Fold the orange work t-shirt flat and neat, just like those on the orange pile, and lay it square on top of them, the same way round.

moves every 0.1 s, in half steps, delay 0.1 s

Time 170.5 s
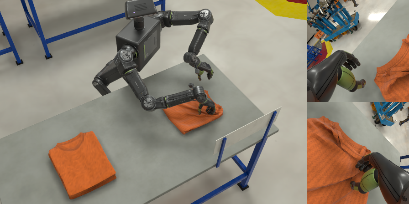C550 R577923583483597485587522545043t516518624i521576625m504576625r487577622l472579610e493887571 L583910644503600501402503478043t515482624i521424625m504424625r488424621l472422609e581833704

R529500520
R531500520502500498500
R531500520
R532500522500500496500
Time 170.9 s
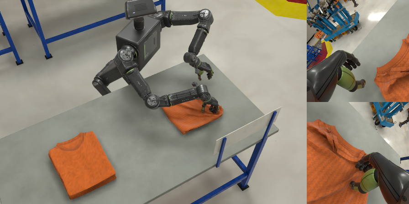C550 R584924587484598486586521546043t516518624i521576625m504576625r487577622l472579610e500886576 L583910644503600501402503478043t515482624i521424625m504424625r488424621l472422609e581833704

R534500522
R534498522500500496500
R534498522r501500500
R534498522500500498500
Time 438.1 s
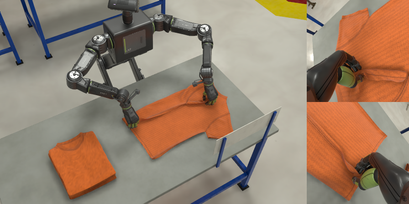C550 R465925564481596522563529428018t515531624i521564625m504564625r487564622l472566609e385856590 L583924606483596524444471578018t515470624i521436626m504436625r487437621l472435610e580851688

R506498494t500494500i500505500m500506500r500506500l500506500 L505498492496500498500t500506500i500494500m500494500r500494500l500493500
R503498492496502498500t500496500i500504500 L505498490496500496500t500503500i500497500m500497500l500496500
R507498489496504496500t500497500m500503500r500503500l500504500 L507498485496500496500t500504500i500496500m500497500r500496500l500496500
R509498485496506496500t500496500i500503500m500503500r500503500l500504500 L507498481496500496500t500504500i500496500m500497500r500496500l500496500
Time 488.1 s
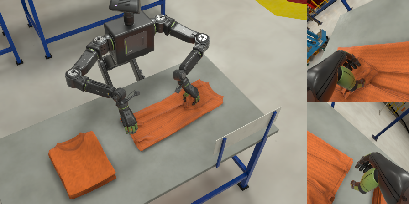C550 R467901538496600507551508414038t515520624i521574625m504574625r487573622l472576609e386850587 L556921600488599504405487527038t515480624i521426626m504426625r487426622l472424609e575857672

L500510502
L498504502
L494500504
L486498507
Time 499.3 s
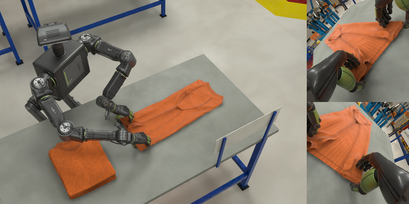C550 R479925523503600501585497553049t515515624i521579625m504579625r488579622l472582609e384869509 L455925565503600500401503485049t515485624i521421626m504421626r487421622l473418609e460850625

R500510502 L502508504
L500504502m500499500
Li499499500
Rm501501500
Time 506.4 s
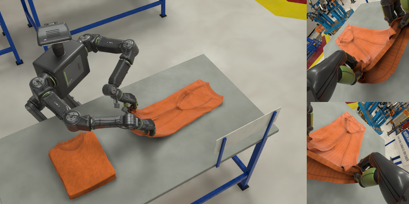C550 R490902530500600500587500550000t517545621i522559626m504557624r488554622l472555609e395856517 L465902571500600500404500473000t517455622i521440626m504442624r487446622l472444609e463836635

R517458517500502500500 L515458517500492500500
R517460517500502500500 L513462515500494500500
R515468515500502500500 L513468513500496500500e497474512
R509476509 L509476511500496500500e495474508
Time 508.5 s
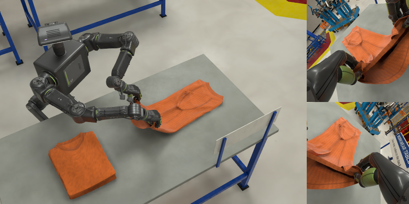C550 R498889536501600500588499547000t517545621i522559626m504557624r488554622l472555609e404849525 L473889577500600500406500466000t517455622i521440626m504442624r487446622l472444609e465827641

B524547500
B526550499
B526550499
B524545499
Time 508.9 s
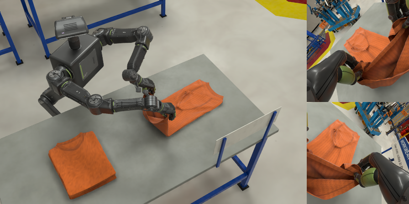C550 R522890552500600500588501548000t517545621i522559626m504556624r488554622l472555609e427849541 L497890593499600500406499466000t517455622i521440626m504442624r487446622l472444609e489827657

B520538500
B514527500
B508515500
hold
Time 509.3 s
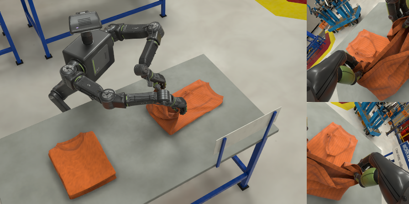C550 R534890559500600500588501547000t517545621i522559626m504556624r488554622l472555609e438849547 L508890600499600499406499466000t517455622i521440626m504442624r487446622l472444609e500827663

hold
hold
hold
hold
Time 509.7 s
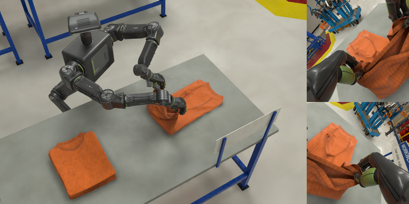C550 R533889558500600500588500547000t517545621i522559626m504556624r488554622l472555609e439849548 L507890599500600500406500466000t517455622i521440626m504442624r487446622l472444609e500827664

hold
hold
hold
hold
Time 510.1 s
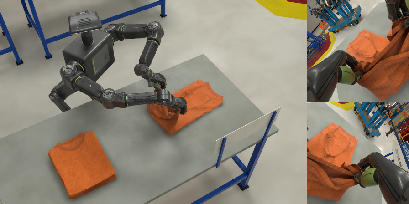C550 R534890558500600500588500547000t517545621i522559626m504556624r488554622l472555609e439849548 L508890600500600500406500466000t517455622i521440626m504442624r487446622l472444609e501827664

hold
hold
hold
hold
hold
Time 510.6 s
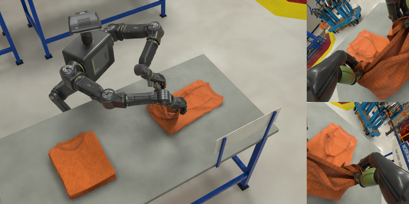C550 R534890558500600500588500547000t517545621i522559626m504556624r488554622l472555609e439849548 L508890600500600500406500466000t517455622i521440626m504442624r487446622l472444609e501827664

hold
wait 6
B501503500
B505511500
B510523500
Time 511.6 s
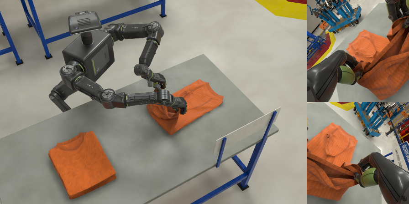C550 R534890559500600500588500547000t517545621i522559626m504556624r488554622l472555609e439849548 L508890600500600500406500466000t517455622i521440626m504442624r487446622l472444609e501827664

B515534500
B519543501
B522551501
B524555500
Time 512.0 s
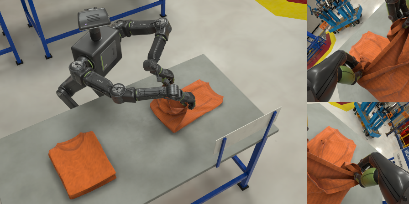C550 R549890570500600500588500548000t517545621i522559626m504556624r488554622l472555609e452849558 L523890611500600500406500466000t517455622i521440626m504442624r487446622l472444609e514828674

B525556500
B525556500
B523552500
B520546501
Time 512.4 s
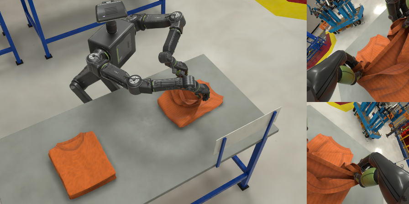C550 R571890586500600500588500547000t517545621i522559626m504556624r488554622l472555609e473849573 L545890627500600500406500466000t517455622i521440626m504442624r487446622l472444609e535827689

B516538501
B512528500
B507516500
hold
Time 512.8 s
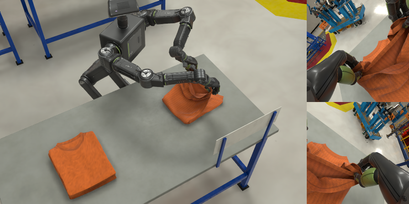C550 R585890597500600499588501548000t517545621i522559626m504556624r488554622l472555609e488849584 L559890638499600499406499466000t517455622i521440626m504442624r487446622l472444609e550827701

hold
hold
hold
hold
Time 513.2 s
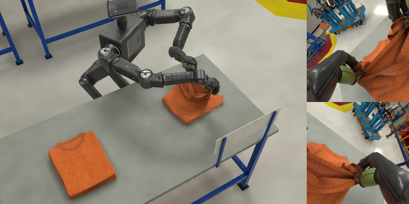C550 R584889595500600500588500548000t517545621i522559626m504556624r488554622l472555609e489849585 L558890637500600500406500466000t517455622i521440626m504442624r487446622l472444609e551827701

hold
hold
hold
hold
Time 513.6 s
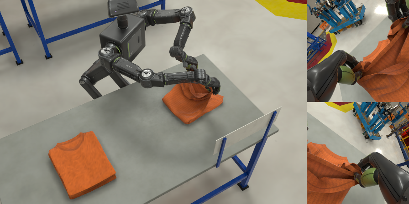C550 R584890596500600500588500548000t517545621i522559626m504556624r488554622l472555609e490849586 L559890637500600500406500466000t517455622i521440626m504442624r487446622l472444609e551827702

hold
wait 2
R494498500 L496498500 B501501500
R492498499 L492498499 B502503500
R490498497 L490498497 B502504500
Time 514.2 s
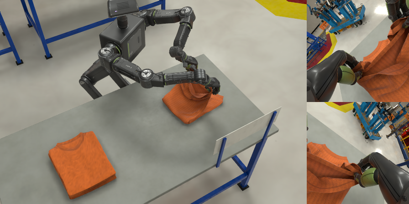C550 R584890596500600500588500548000t517545621i522559626m504556624r488554622l472555609e490849585 L558890637500600500406500466000t517455622i521440626m504442624r487446622l472444609e551827702

R488498499 L490498497 B503505500
R484498497 L486498497 B504507500
R484498495 L484498495 B505508499
R481498493 L481498493 B506509499
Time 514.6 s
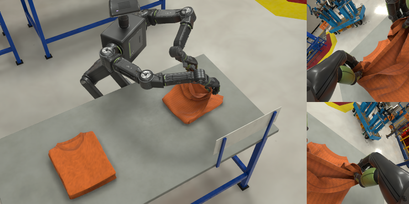C550 R584890596500600500588500548000t517545621i522559626m504556624r488554622l472555609e489850584 L558890637500600500406500466000t517455622i521440626m504442624r487446622l472444609e553827701

R479498491 L479498491 B506510500
R477498490 L477498490 B506511500
R473496492 L473498490 B507511500
R471496490 L473498490 B508512499
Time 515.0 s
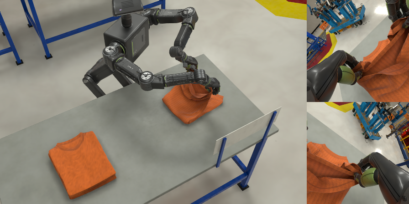C550 R584890596500600500588500547000t517545621i522559626m504556624r488554622l472555609e489850582 L558890637500600500406500466000t517455622i521440626m504442624r487446622l472444609e555827700

R473498488 L473498490 B508513499
R473498488 L473498490 B508514499
R471496490 L471498490 B508514500
R471496490 L471498488 B509514500
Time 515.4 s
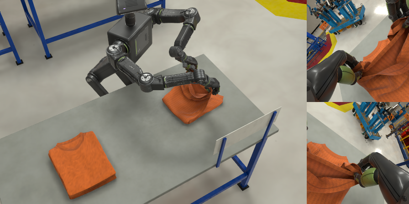C550 R584890596500600500588500547000t517545621i522559626m504556624r488554622l472555609e489851579 L558890637500600500406500466000t517455622i521440626m504442624r487446622l472444609e560827699

R471498488500498500500 L471498488 B509513499
R473498486 L471498488 B508513499
R473498488e479494485 L473498488 B508513500
R473496490e475492486 L473496490500498500500 B508513500
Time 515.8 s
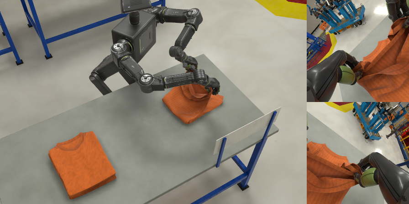C550 R584890596500600500588500548000t517545621i522559626m504556624r488554622l472555609e490852579 L558890637500600500406500466000t517455622i521440626m504442624r487446622l472444609e562827697

R475496492e479498487 L473498492 B508513499
R475498492e483504489 L477500492 B507512499
R477496492 L477498492 B507511499
R477496492 L477496492 B506510500
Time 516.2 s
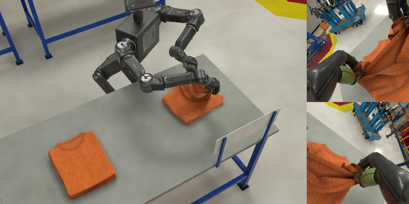C550 R584890596500600500588500548000t517545621i522559626m504556624r488554622l472555609e490851579 L559890637500600500406500465000t517455622i521440626m504442624r487446622l472444609e566828696

R481498493 L481496491 B505509500
R484498495 L484498495 B505508500
R486496495 L486498497 B504507499
R490498497 L490498497 B503505500
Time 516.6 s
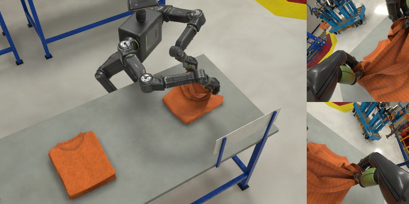C550 R584890596500600500588500548000t517545621i522559626m504556624r488554622l472555609e490851579 L558890637500600500406500466000t517455622i521440626m504442624r487446622l472444609e567828695

R492498499 L492498499 B503504500
R494496500 L494498500
R496498502 L496498502 B501501500
hold
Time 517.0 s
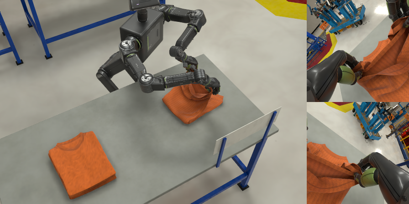C550 R584890596500600500588500548000t517545621i522559626m504556624r488554622l472555609e490852579 L559890637500600500406500466000t517455622i521440626m504442624r487446622l472444609e568828695

hold
hold
hold
R502500504 L502500504
R504502506 L502502506
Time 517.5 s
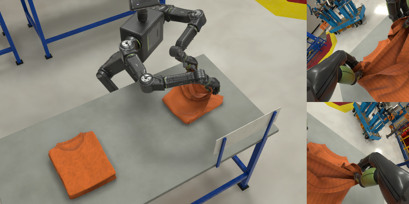C550 R584890596500600500588500548000t517545621i522559626m504556624r488554622l472555609e490852579 L559890637500600500406500466000t517455622i521440626m504442624r487446622l472444609e568828695

R509506507498500502500 L507506508498498502500
R511510509496498504500 L511510509498496504500
R517516511496498504500 L517516511498496504500
R521520515496498504500 L519522513496494506500e523528514
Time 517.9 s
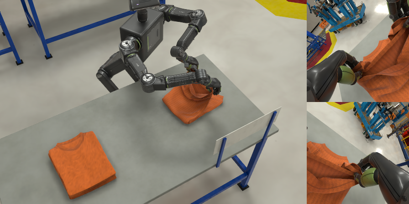C550 R586892597498600499587502548000t517545621i522559626m504556624r488554622l472555609e494852581 L560892638498600499407498464000t517455622i521440626m504442624r487446622l472444609e570830697

R523526516496498506500 L519526515496494506500e529544516
R525530516496496506500 L521530515496494506500e525540516
R523534514496496506500 L521534515496494506500e519528515
R521536515494498506500 L517536513496494506500e515516515
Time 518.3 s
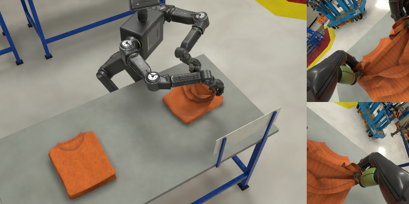C550 R591898600494600497586507550000t517545621i522559626m504556624r488554622l472555609e500853584 L564898640493600497409493460000t517455622i521440626m504442624r487446622l472444609e575836700

R519534515494498506500 L515536513496494506500e513514513
R517536513496496506500 L513536511496494506500e513518513
R515536511496496506500 L513536511496492506500
R513536511494498506500 L513534509496492506500
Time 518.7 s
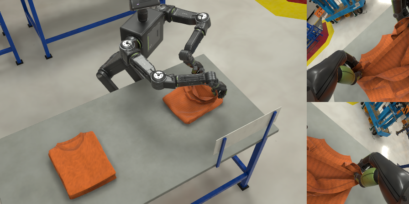C550 R595906602489599493585513552000t517545621i522559626m504556624r488554622l472555609e507856589 L568907642489599494411487456000t517455622i521440626m504442624r487446622l472444609e578840703

R511534509494498504500 L509532507496494506500
R507528508496496504500 L507528508496496506500
R502522504496498504500 L502524506496496506500
R502516504t501513495 L500518504498496504500
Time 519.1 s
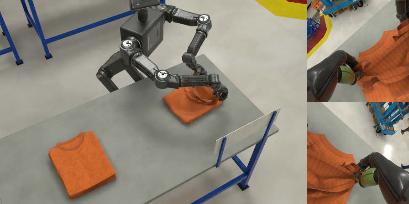C550 R598915603484598490582519553000t517545621i522559626m504556624r488554622l472555609e512859594 L570915644484598491414481452000t517455622i521440626m504442624r487446622l472444609e581846706

R500510504498498502500 L500510502
R498504504i499487495r500499500 L498504502
R498500502t501514494l500499500 L498500502
hold
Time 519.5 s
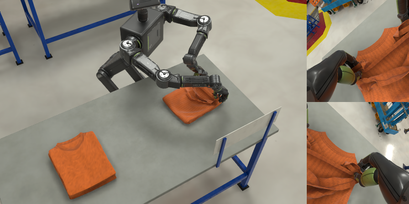C550 R598917603483598488582521554000t517546621i522559626m504557624r488553622l472555609e513860595 L570917644483598490415480451000t517455622i521440626m504442624r487446622l472444609e581847706

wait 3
L500498502
L500498504
L500498504
hold
Lm501504499
hold
R500500502 L500500502498498502500r500501500l500501500
R500502504 L500502504m500505498
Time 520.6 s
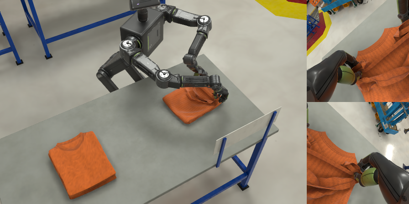C550 R598917603483598488582521554000t517546621i522559626m504557624r488553622l472554609e513860595 L570917644483598490415480451000t517455622i521440626m504442625r487446622l472444609e581847706

R502508506498498502500 L502506506498498502500
R504512506496498504500 L504512506498498502500
R504516506496496504500 L504516506498498504500
R504518506498496504500 L502518506498496504500
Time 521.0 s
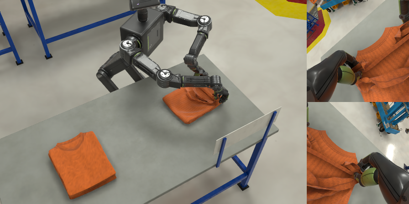C550 R599920604481597487581523554000t517546621i522559626m504557624r488553622l472554609e516861598 L571920645481597488416477450000t517455622i521440626m504443625r487447622l472445609e582849707

R502518504498498504500 L502516506498496504500
R500512502498498502500 L502510504498498502500
R500506504498498500500 L500504502
R498502502 L498502502498500500500
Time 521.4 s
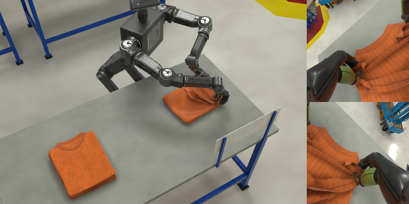C550 R600923604479597485579526556000t517546621i522559626m504557624r488553622l472554609e518863601 L572923645478597487418475449000t517456622i521440626m504443625r487447622l472445609e583851708

hold
hold
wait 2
R502496504t500511495i498488496m500496499 L502498504502500498500t501487495i499513496
R504496506502500498500t499502499i498493497m500499500r500504500l500504500 L506498506t500497499i499507498m500501500r500496500l500496500
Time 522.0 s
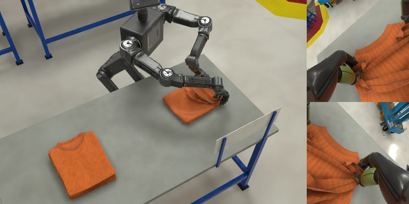C550 R600924604479597485579526556000t517546621i522559626m504557624r488553622l472554609e519863601 L572923645478597486418474449000t517456622i521440626m504443625r487447622l472445609e583851709

R507496508504500496500t499491502i499499499m500503501r500507500l501506500 L509498507502500496500t499508501i500501499m500498500r500493500l500493500
R507498508502500496500t499485503i500504500m500506501r500509500l500509500 L509496507502500496500t498513502i500497499m500494500r500491500l499491500
R507498510502500496500t499483502i500506500m500508500r500508500l500507500 L507496508502500496500t498515502i500494500m500493500r500492500l500492500
R507496508504500496500t499489501i500506500r500506500l500507500 L509498507504500496500i500493501m500494501r500494500l500494500
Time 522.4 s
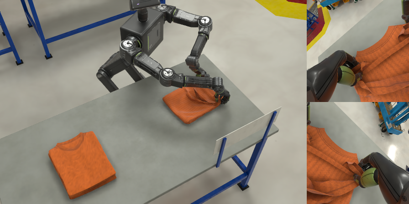C550 R602924605481597487579523556007t516538623i521559625m504560625r488559622l473561609e519864602 L574923646481597488418477448007t516463623i521441625m504440625r487440622l472438609e583851709

R507496508504500496500t500493500i500505500m500505500r500506500l500507500 L508498505504500496500t500507500i500495500m500495500r500495500l501495500
R507498508502500496500t500495500i500505500m500505500r500506500l500507500 L506498506502500496500t501505500i500495500m500495500r500495500l500495500
R507498508502500496500t500496500i500505500m500505500r500506500l500506500 L507498508502500496500t501505500i500495500m500495500r500495500l500495500
R507498508502500496500t500496500i500504500m500504500l500504500 L509498507502500496500t500504500i500496500m500496500r500495500l500495500
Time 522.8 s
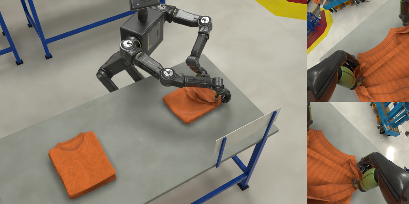C550 R604924606484598489580520557027t515526624i521567625m504567625r488568622l472570609e519864602 L576923647484598490417481448026t515474624i521433625m504433625r487433622l472431609e583850709

R511498509502502496500 L513498509502500496500l500497500
R513498511504502496500i500502500m500502500r500502500l500502500 L517498511504502496500t500502500i500498500m500498500l500498500
R515498513504502496500 L517498513504502496500
R515500515502502494500t500499500i500502500m500502500 L517500513502502494500r500499500l500499500
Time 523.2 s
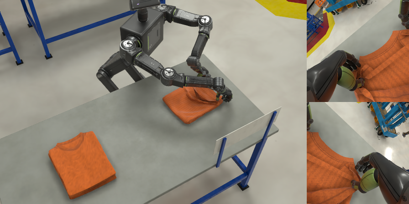C550 R606924608487599491581516556034t515522624i521571625m504571625r488572622l472574610e521865604 L579923649487599492416484448034t515478624i521429625m504428625r487428622l472426609e583849709

R513500513502502494500i500501500m500501500r500501500 L517500513502502494500t500501500i500499500m500499500
R513498513504502496500t500498500i500501500m500501500r500501500l500501500 L517498511504502496500t500502500i500498500m500498500r500498500l500498500
R515498513504502496500i500501500m500501500 L517498511504502496500m500499500
R515500513504502496500r500501500 L515498511502502496500
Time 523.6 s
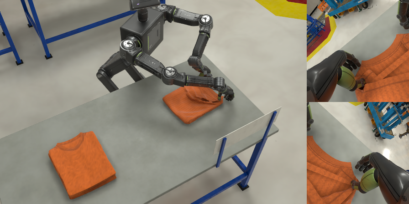C550 R611924611491599494583511555037t515521624i521573625m504573625r488574622l472575610e523866608 L584924652491599495415489449038t515480624i521427625m504426625r487426622l472424609e584849711

R509496509502502496500 L511496509502502496500
R502490506t500499500i500501500l500501500 L506494506m500499500
R500484504500502498500 L504488504500502498500
R502476506502502496500 L504478504502504496500
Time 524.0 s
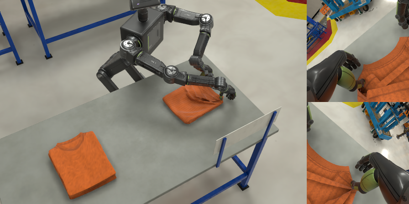C550 R613924613493600495584509554039t515520624i521574625m504574625r488574622l472576610e524866609 L586923653493600496414492450039t515480624i521426625m504426625r487425622l472424609e584848712

R500464504502502496500 L504468502502504496500
R494454502502502496500m500501500r500501500l500501500e492476478 L502460496502504496500t500501500i500499500r500499500l500499500
R486450499502502496500 L497452492502504496500
R477448494504504496500 L491450487502504496500
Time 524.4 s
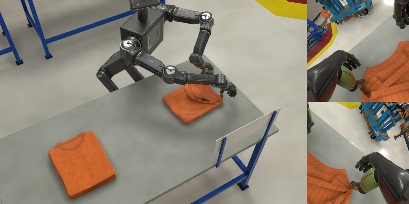C550 R614916613496600497585505553040t515519624i521574625m504574625r488575622l472577610e521861604 L587916653496600497412495453040t515481624i521426625m504425625r487425622l472423609e584843712

R469450490504504496500 L484452479502506496500
R463456487t500499500i500501500m500501500r500501500l500501500 L480458473504506496500t500501500m500499500l500499500
R459466485502502498500 L478466472
R461474485502502496500 L476476474502502498500
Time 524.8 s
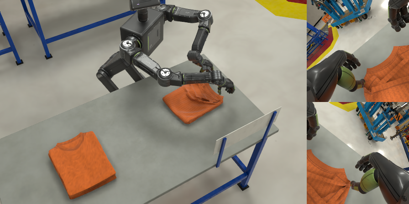C550 R608907611498600498586502551041t515519624i521575625m504575625r488575622l472577610e514859596 L585907649498600499410498456041t515481624i521425625m504425625r487425622l472423609e581839709

R469484488 L481484481500502498500
R479490493502500500500 L487490489500502498500
L494496496
hold
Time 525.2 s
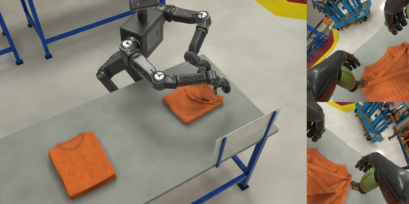C550 R601903608500600500586500550042t515519624i521575625m504576625r488576622l472578610e507858589 L581903644500600500410500457042t515482624i521425625m504424625r487425622l472422609e578837704

R498498504
hold
hold
R494498502500502500500 L500498504t500501500i500499500m500499500r501499500
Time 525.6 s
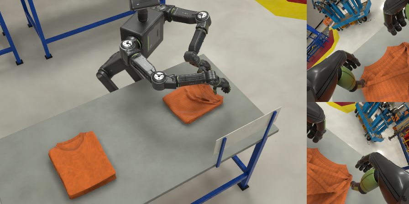C550 R601903608500600500586500551042t515519624i521575625m504576625r488576622l472578610e507858589 L581903643500600500410500457042t515482624i521425625m504424625r487425622l472422609e578837704

R486498501 L501496508
R474498502498504502500 L501494512500502500500r500499500
R462498503498506502500 L501492516500504500500i500499500r500499500l500499500
R448498502498508502500e458488471 L504490522
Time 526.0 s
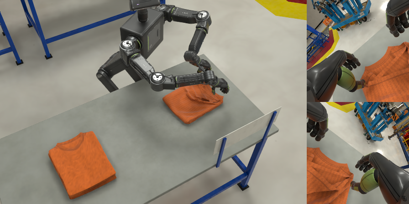C550 R598904608499600500587501549042t515519624i521575625m504576625r488576622l472578610e504858587 L581903645500600500409500458043t515482624i521424625m504424625r488424622l472422609e578837705

R438502500498510504500 L504490526500504500500
R430504499498514506500 L506488530500506500500
R424506499498514506500t500501500i500499500r500499500l500499500 L506488532498506500500t500501500i500499500m500499500r500499500l501499500
R424510499498514506500t500500501m500499500 L506488532500506500500
